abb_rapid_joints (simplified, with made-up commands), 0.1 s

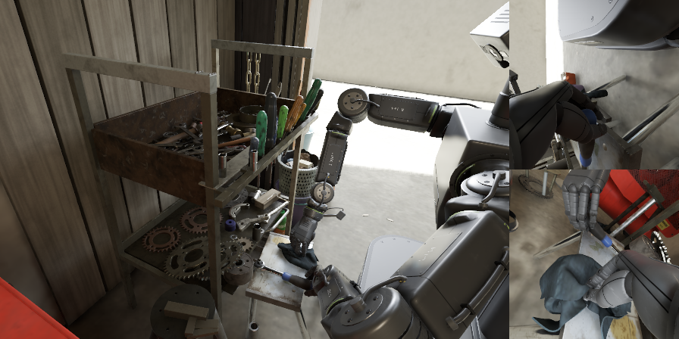R joints 96 5 -147 99 -18 -9 117, 405 41 253, 0 0 -100, 20 98 0, 0, tips 13 33 105, 18 44 106, 5 42 105, -11 38 102, -24 40 92. L joints 70 67 -124 125 14 -14 -15, 342 169 253, 57 -6 -82, 27 96 12, 6, tips 14 -28 104, 17 -47 105, 3 -48 106, -11 -53 103, -23 -52 92. Torso joints 206. Camera 256 725 921, 39 -79 -48, -89 -46 4
T_ROB_R: MoveAbsJ [95.9,4.5,-146.6,99.2,-18.1,-9.0,116.7], v10, fine, tool0;
T_ROB_R: g_MoveTo 0.0;
T_ROB_R: Set_thumb [13.1,33.5,104.8];
T_ROB_R: Set_index [18.3,43.8,106.0];
T_ROB_R: Set_middle [4.6,41.8,104.7];
T_ROB_R: Set_ring [-10.5,38.0,101.9];
T_ROB_R: Set_little [-23.6,39.9,91.9];
T_ROB_L: MoveAbsJ [69.5,66.7,-124.4,124.9,13.6,-14.1,-15.2], v10, fine, tool0;
T_ROB_L: g_MoveTo 6.5;
T_ROB_L: Set_thumb [13.9,-28.3,104.5];
T_ROB_L: Set_index [17.3,-47.1,105.1];
T_ROB_L: Set_middle [3.3,-47.6,105.6];
T_ROB_L: Set_ring [-10.5,-53.5,102.7];
T_ROB_L: Set_little [-23.4,-51.9,91.8];
Set_torso [205.7];

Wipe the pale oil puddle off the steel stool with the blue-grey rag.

T_ROB_R: MoveAbsJ [95.4,4.4,-146.7,98.7,-18.3,-8.8,116.6], v20, fine, tool0;
T_ROB_R: Set_thumb [17.7,68.3,84.4];
T_ROB_R: Set_index [16.0,23.3,95.5];
T_ROB_R: Set_middle [4.3,33.4,100.4];
T_ROB_R: Set_ring [-10.5,38.1,102.0];
T_ROB_R: Set_little [-23.5,40.2,91.9];
T_ROB_L: MoveAbsJ [69.8,66.7,-124.6,125.2,13.7,-14.2,-15.2], v20, fine, tool0;
T_ROB_L: g_MoveTo 5.1;
T_ROB_L: Set_thumb [12.8,-28.9,104.2];
T_ROB_L: Set_index [17.3,-47.0,105.1];
T_ROB_L: Set_middle [3.3,-47.4,105.5];
T_ROB_L: Set_ring [-10.4,-52.3,102.3];
T_ROB_L: Set_little [-23.3,-51.2,91.8];
